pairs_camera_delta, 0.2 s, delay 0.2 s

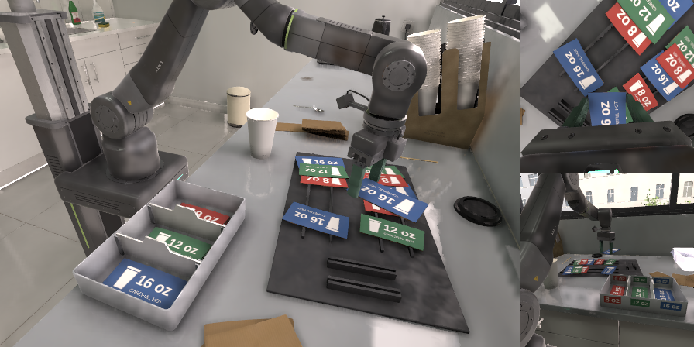R 211 19 599, -4 82 57, 73 -36 57, 69. Base. Camera 448, 4 -83 -55

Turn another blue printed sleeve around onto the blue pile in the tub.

position x=-88 y=+18 z=-46 rotation rx=+1.4 ry=+32.2 rz=+21.4 grip=-2 | base forward=+0 left=+0 turn_left=+0.0
